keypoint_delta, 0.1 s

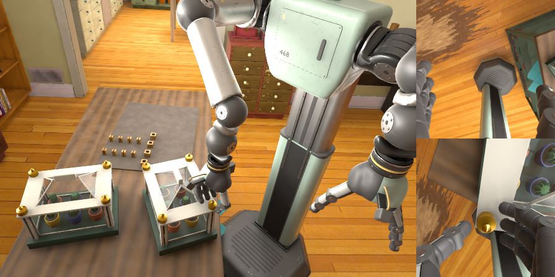R 58 676 568, -1 100 2, -57 -2 82, 36, tips 0 -27 145, 23 25 146, 0 26 147, -23 25 146. L 321 470 364, 1 100 0, -91 0 41, 126, tips 0 76 145, 23 -74 147, 0 -74 147, -23 -74 147. Base. Camera 847, 4 61 79, 100 -6 0

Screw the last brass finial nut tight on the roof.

R501502501520500516478500482t500500500i500500500m500500500r500500500 L500500500 B500500500
